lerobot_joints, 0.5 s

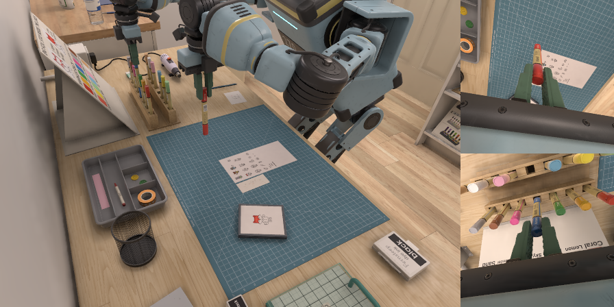R joints 120 17 -77 61 83 -102 35, 639 -138 194, 1 0 -100, -15 99 0, 15. L joints 124 43 -77 106 -83 104 -12, 489 199 227, 0 0 -100, -97 -23 0, 15. Torso joints 363. Base. Camera 661 920 652, -25 -72 -65, -95 32 1
{"right_j1.pos": 120.5, "right_j2.pos": 17.3, "right_j3.pos": -76.6, "right_j4.pos": 61.4, "right_j5.pos": 83.2, "right_j6.pos": -101.6, "right_j7.pos": 34.7, "right_grip.pos": 13, "left_j1.pos": 123.9, "left_j2.pos": 42.6, "left_j3.pos": -76.9, "left_j4.pos": 106.3, "left_j5.pos": -83.0, "left_j6.pos": 104.0, "left_j7.pos": -11.6, "left_grip.pos": 14, "t1.pos": 362.6, "forward.pos": 0.0, "left.pos": 0.0, "turn_left.pos": 0.0}

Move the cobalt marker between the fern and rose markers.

{"right_j1.pos": 116.8, "right_j2.pos": 18.2, "right_j3.pos": -79.1, "right_j4.pos": 63.1, "right_j5.pos": 82.1, "right_j6.pos": -96.9, "right_j7.pos": 35.3, "right_grip.pos": 0, "left_j1.pos": 123.9, "left_j2.pos": 42.6, "left_j3.pos": -76.9, "left_j4.pos": 106.4, "left_j5.pos": -83.0, "left_j6.pos": 104.0, "left_j7.pos": -11.6, "left_grip.pos": 0, "t1.pos": 362.6, "forward.pos": 0.0, "left.pos": -0.1, "turn_left.pos": 0.0}
